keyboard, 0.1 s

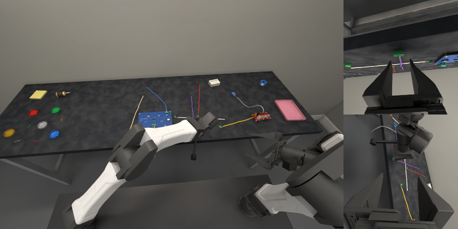R 291 484 232, -67 48 57, 16 -65 74, 75. L 117 668 395, 3 71 71, -100 -1 5, 38. Head -5 52. Camera 1499, 0 79 61, 100 0 0

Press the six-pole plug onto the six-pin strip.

L> f5
